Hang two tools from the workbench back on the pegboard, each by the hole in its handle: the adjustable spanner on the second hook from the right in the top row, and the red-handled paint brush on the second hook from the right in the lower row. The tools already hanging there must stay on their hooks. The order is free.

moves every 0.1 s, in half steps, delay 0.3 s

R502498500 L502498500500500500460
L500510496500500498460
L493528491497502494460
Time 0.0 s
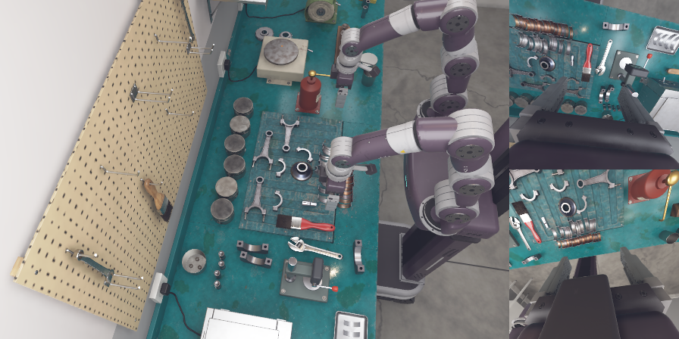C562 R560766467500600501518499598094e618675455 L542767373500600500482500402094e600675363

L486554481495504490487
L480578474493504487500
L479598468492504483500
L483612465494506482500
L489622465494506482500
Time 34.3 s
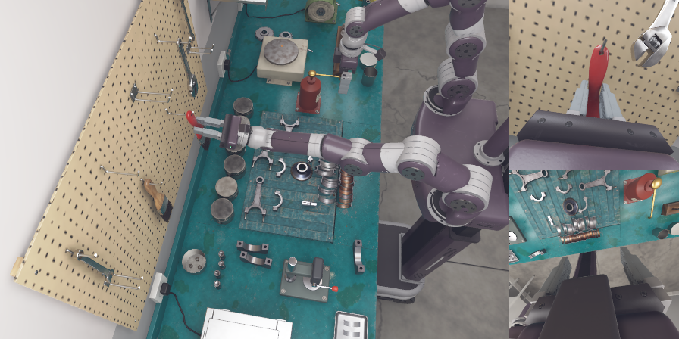C562 R560748467500600501518499598094e618656455 L439742421404475513517484597024e557740388

Re494502499 L483500493486498501500e482512498
L492500495490498501500e488508499
hold
hold
hold
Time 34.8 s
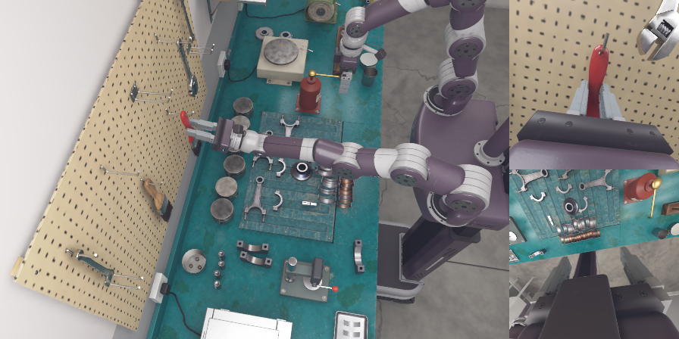C562 R560748467500600501518499598094e618656455 L434742420405473514516497599024e552743387

L504498500500500500526
hold
L504498498
hold
L514496495
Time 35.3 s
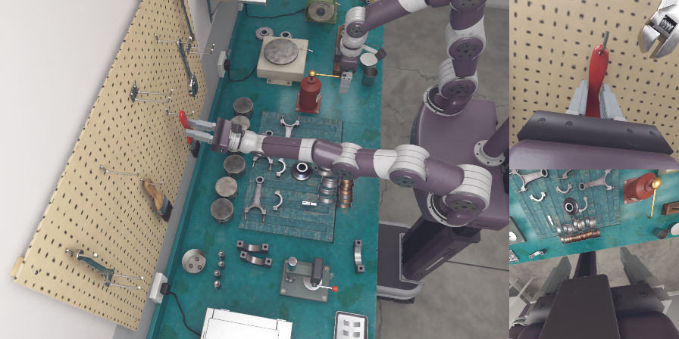C562 R560748467500600501518499598094e618656455 L434742420405473514515498599050e552743387

Re494502501 L532496493e514458497
L555498491500500498500
L579504487499500492500
Re494502501 L593512484499500486500e565430486
Re494502501 L595520484498500480500e573442482
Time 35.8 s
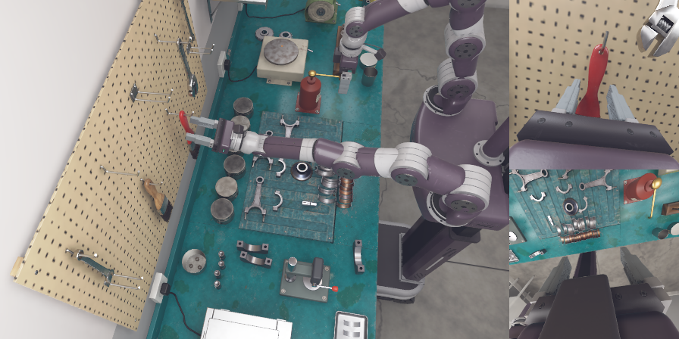C562 R560748467501600501518499598094e618656455 L437743419405473514515498599050e556735386

L587528484496500478500e569456482
Re494496501 L577534485496498478500e559468485
L561536489496498482500
L545532492499500486500
L528520496499500490500
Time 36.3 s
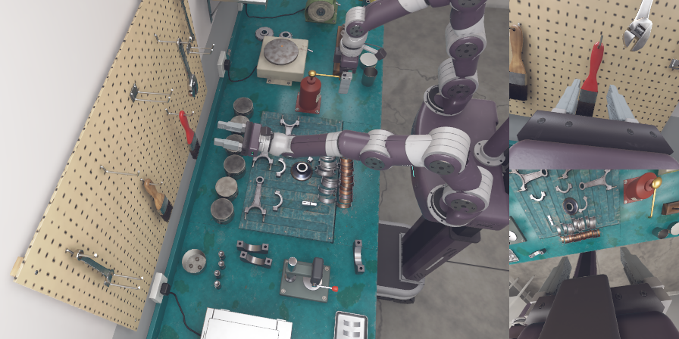C562 R560748467501600500518499598094e618655455 L460748415402488515515498599050e573720382

L514508497
hold
hold
hold
hold
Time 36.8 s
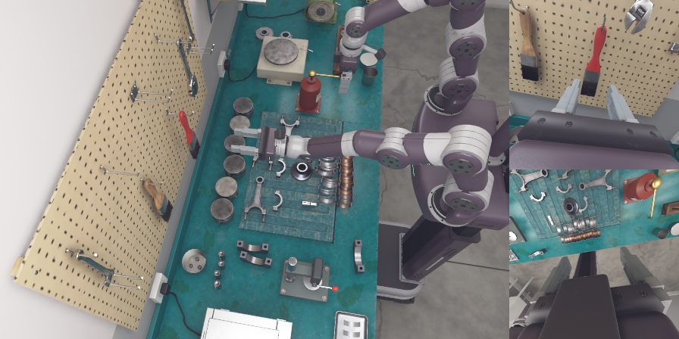C562 R560748467501600501518499598094e618656455 L468754414401497515515498599050e578717381

hold
hold
hold
hold
hold
